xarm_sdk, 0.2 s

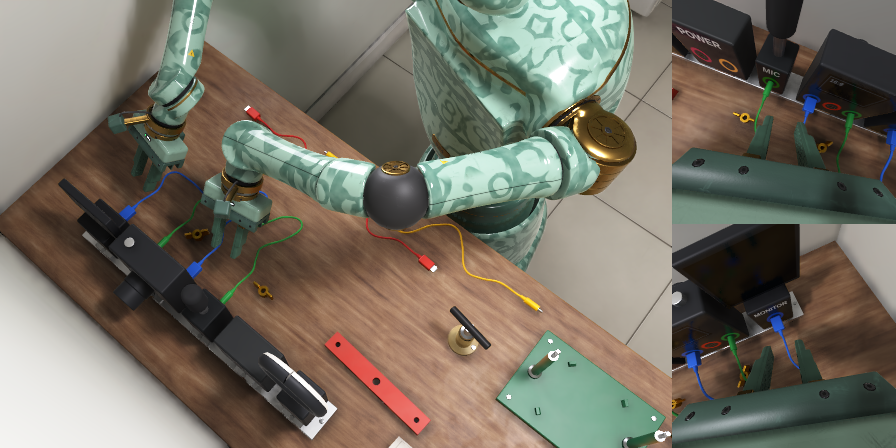R 682 -216 116, 59 7 -81, 12 -99 0, 31. L 615 -16 113, 52 27 -81, 46 -89 0, 31. Base. Camera 644 490 1268, -17 -35 -92, -85 52 -4
right.set_servo_cartesian([682.4, -216.0, 116.4, -179.7, -36.4, 6.8])
right.set_gripper_position(239)
left.set_servo_cartesian([615.2, -15.9, 112.6, -179.7, -36.0, 27.2])
left.set_gripper_position(238)
base.move(0.0, 0.0, 0.0)

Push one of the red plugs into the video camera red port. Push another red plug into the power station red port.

right.set_servo_cartesian([652.8, -223.5, 129.0, -179.4, -35.8, -3.0])
left.set_servo_cartesian([579.4, 7.2, 125.1, -179.4, -35.7, 36.0])
base.move(0.1, 0.0, 0.0)
